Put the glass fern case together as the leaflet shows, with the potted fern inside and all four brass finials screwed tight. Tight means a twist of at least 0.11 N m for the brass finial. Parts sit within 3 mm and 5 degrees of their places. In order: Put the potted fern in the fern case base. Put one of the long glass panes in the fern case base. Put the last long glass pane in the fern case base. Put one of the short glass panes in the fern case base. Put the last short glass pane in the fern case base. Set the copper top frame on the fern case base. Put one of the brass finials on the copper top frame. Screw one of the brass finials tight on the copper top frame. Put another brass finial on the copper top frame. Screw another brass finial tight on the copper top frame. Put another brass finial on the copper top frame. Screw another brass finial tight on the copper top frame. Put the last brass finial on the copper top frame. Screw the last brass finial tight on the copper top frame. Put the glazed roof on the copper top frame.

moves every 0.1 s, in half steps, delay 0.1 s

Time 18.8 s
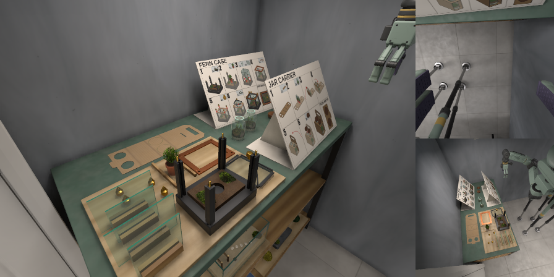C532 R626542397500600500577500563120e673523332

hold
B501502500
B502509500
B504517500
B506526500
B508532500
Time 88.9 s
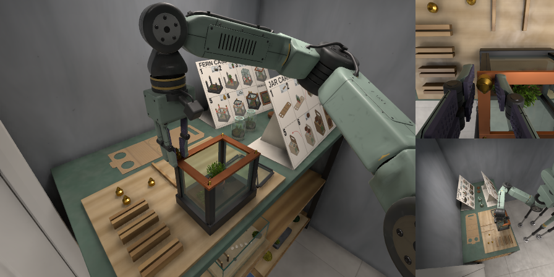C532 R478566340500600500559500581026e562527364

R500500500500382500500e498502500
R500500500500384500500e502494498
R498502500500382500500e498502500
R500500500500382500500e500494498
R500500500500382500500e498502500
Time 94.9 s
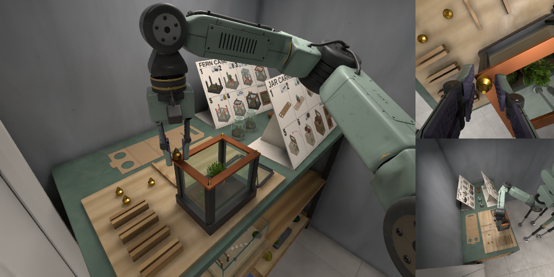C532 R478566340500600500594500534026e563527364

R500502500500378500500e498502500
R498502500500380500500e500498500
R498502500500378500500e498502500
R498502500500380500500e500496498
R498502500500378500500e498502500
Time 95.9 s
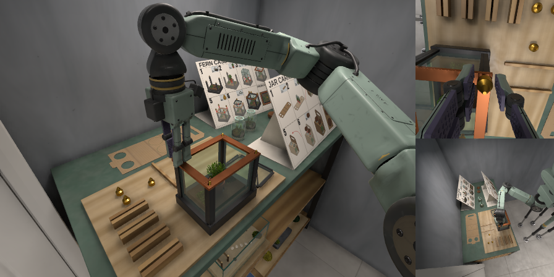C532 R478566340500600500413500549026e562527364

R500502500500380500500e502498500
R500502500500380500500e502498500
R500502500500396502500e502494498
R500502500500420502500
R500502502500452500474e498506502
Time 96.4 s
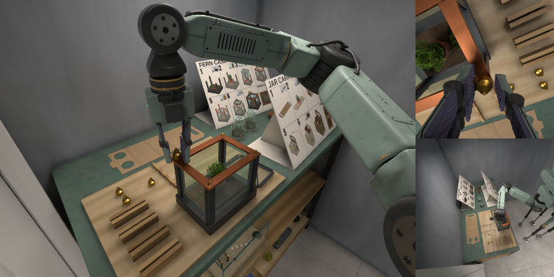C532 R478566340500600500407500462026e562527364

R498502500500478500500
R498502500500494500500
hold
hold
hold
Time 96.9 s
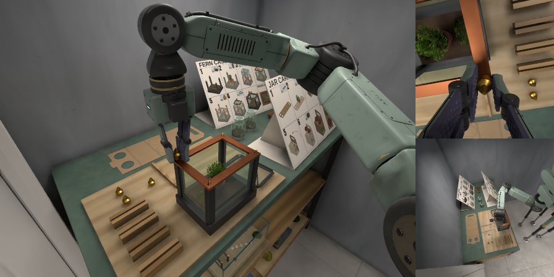C532 R478566340500600500414500448017e562527364

hold
hold
R500500500500512500500
R500500500500532500500
R500500500500562500500e509478492
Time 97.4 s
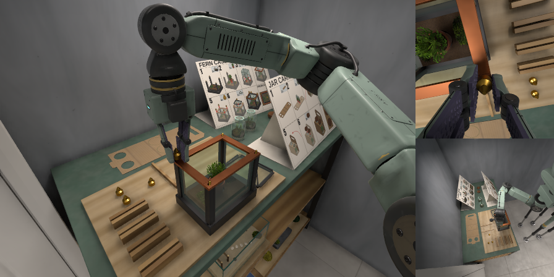C532 R478566340500600500411500454017e562527364

R500500500500592500500e512464488
R500502500500610500500e513456483
R500502500500620500500
R500502500500622500500e505484493
R500502500500622500500e500504502
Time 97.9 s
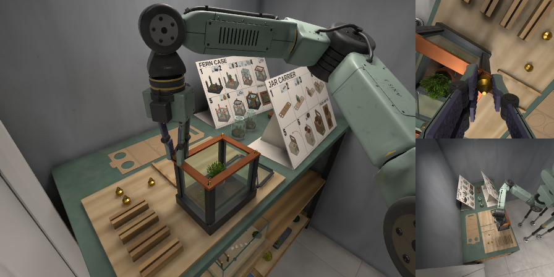C532 R478566340500600500409500541017e564519361

R500502500500618500500e500502502
R500502500500622500500e500502502
R500502500500620500500e502498500
R502502500500618500500e500506502
R502502500500620500500e500502500
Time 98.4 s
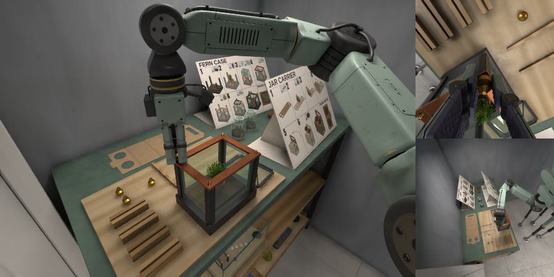C532 R478566340500600500503500600017e565519361

R502502500500622500500e498506502
R502502500500620500500
R502502498500620500500e500500500
R502502498500618500500e498508502
R500502498500620500500e502504502
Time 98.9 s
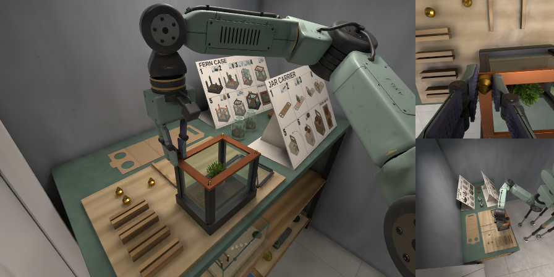C532 R478566340500600500590500543017e565519361

R500502498498618500500e498506502
R500502498498622500500
R500502498500620500500e500504502
R500502498500618500500
R500502498500608500500
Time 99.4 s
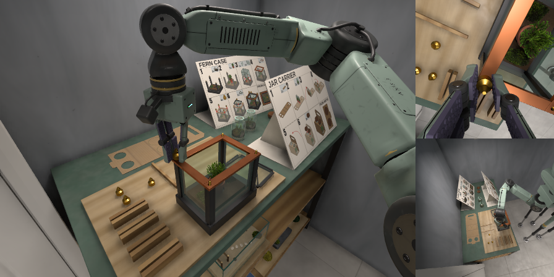C532 R478566340500600500581500441017e565518361

R500502498500582500500
R500502498500550500500
R500502498500522500500
hold
hold
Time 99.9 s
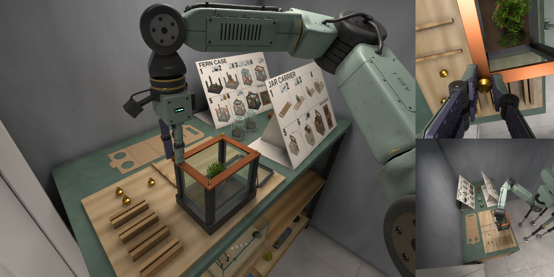C532 R478566340500600500550500413017e566514359

R500502498500498500510
R500502498500498500509
hold
hold
R500504500500496500500
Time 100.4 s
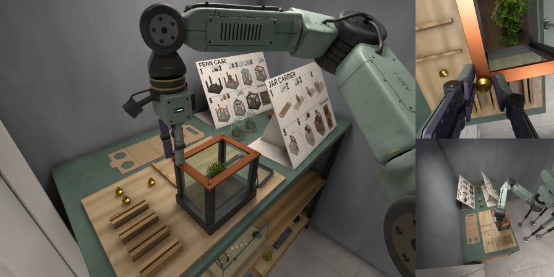C532 R478566340500600500550500413025e566514359

R500504500500476500500
R500504500500452500500
R498504502500420500500
R501504504500394500500e491542518
R501504504500380500500
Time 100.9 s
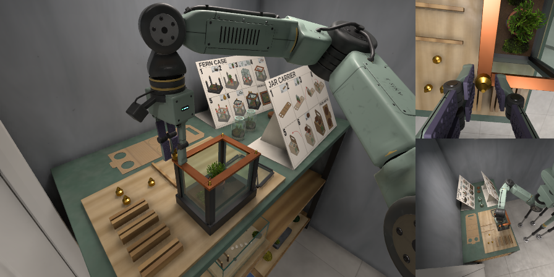C532 R478566339500600500587500450026e564520362

R500504502500380500500
R500504502500378500500e489542514
R498504502500378500500e499512504
R498504502500380500500e498502500
R498504502500382500500e502498500
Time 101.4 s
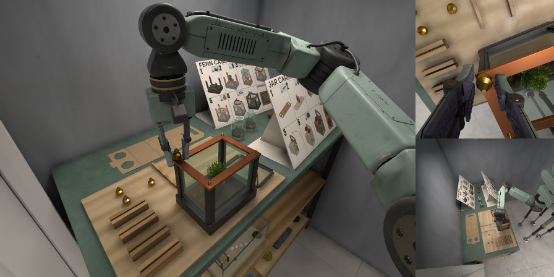C532 R478566340500600500585500553026e562527364

R498504502500378500500e500506502
R498504502500378502500e502498500
R498504500500378500500e500506502
R498504500500378500500e502498500
R500504500500380500500e500502500
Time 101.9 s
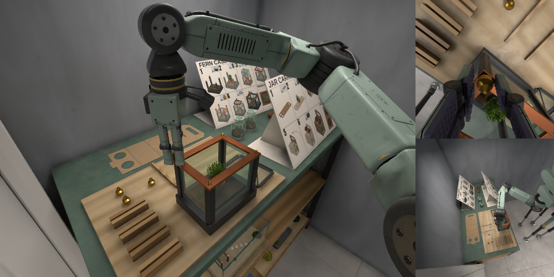C532 R478566340500600500503500600026e562527364

R502504502500380500500e504496499
R500504502500378500500e500506502
R500504502500378500500e502498500
R500504500500382500500e498508502
R500504502502380500500e500500500
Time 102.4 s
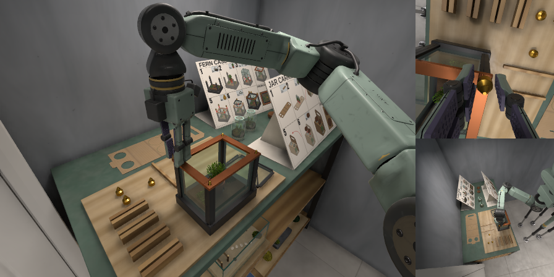C532 R478566340500600499409501540026e562527364

R500504502502378502500e500508502
R498504502500384502500e506494499
R500504500500408500500e504496499
R500504500500434500474
R498504500500464500500
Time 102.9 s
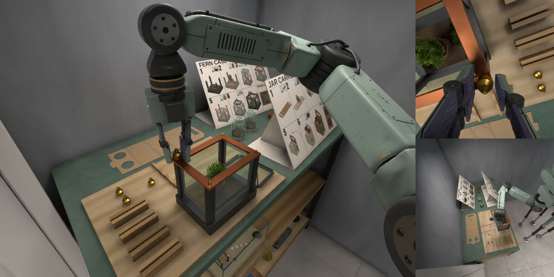C532 R478566340501600500412501453026e561527364

R498504502500488502500
R498504500
hold
hold
R500502500498504500500
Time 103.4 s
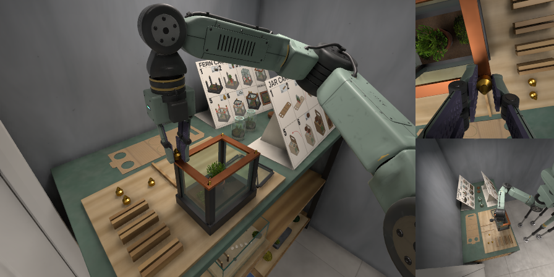C532 R478566340500600501414500448017e561528364

R500502500498522500500e506488497
R500502500500546500500
R500502500500576500500e510470490
R500502500500602500500
R500502500500618500500e515456483
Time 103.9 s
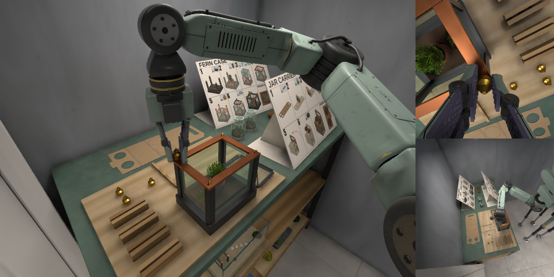C532 R478566340500600500401500485017e562524363

R500502500500620500500e510472490
R500502500500618500500e505486495
R500502500500618500500e500504502
R500502500500618500500
R500502500500620500500e502504502
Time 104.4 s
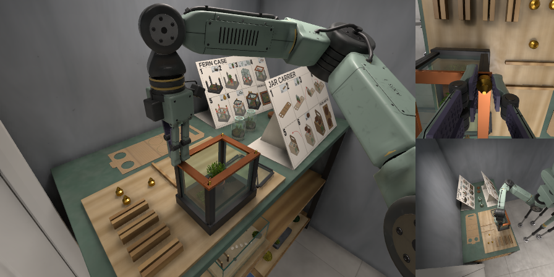C532 R478566340500600500439500579017e564519361

R502502500500618500500e502502500
R502502500500618500500e500506502
R502502500500618500500e502498500
R502502500500618500500e500502502
R502502500500618500500e500504502
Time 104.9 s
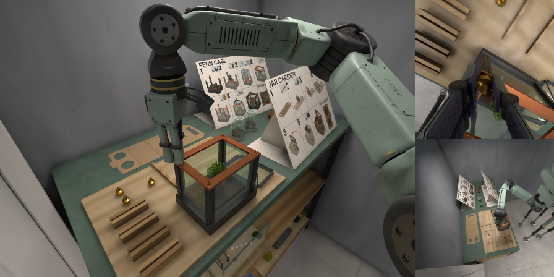C532 R478566340500600500540500592017e565519361

R502502498500616500500e500502500
R502502498500618500500e498506502
R502502498500618500500
R500502498498604500500e502498500
R500502498498588500500e501510504
